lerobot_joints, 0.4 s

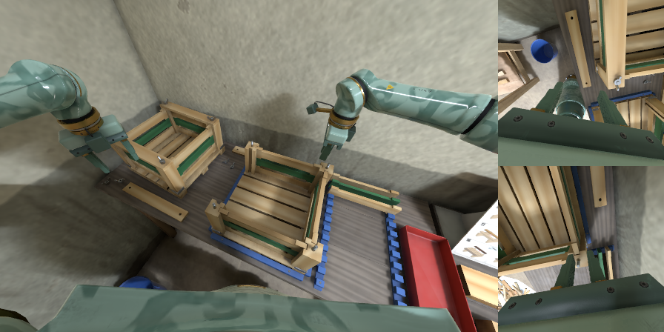R joints 94 40 -97 88 -120 100 -52, 517 -225 1036, 0 1 -100, 94 -35 -1, 23. L joints 93 74 -87 111 127 -112 -65, 409 382 1082, 0 0 -100, 66 -75 0, 66. Torso joints 401. Base. Camera 122 4 1433, 64 3 -77, 5 -100 0
{"right_j1.pos": 94.2, "right_j2.pos": 40.1, "right_j3.pos": -96.6, "right_j4.pos": 88.2, "right_j5.pos": -120.0, "right_j6.pos": 99.9, "right_j7.pos": -52.5, "right_grip.pos": 21, "left_j1.pos": 92.9, "left_j2.pos": 73.8, "left_j3.pos": -86.7, "left_j4.pos": 111.3, "left_j5.pos": 126.8, "left_j6.pos": -112.2, "left_j7.pos": -64.8, "left_grip.pos": 60, "t1.pos": 401.4, "forward.pos": 0.0, "left.pos": 0.0, "turn_left.pos": 0.0}

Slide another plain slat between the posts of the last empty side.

{"right_j1.pos": 91.4, "right_j2.pos": 52.1, "right_j3.pos": -98.3, "right_j4.pos": 92.0, "right_j5.pos": -120.8, "right_j6.pos": 95.2, "right_j7.pos": -58.2, "right_grip.pos": 21, "left_j1.pos": 92.9, "left_j2.pos": 73.8, "left_j3.pos": -86.8, "left_j4.pos": 111.3, "left_j5.pos": 126.8, "left_j6.pos": -112.2, "left_j7.pos": -64.7, "left_grip.pos": 60, "t1.pos": 401.3, "forward.pos": -0.1, "left.pos": -0.1, "turn_left.pos": 0.0}
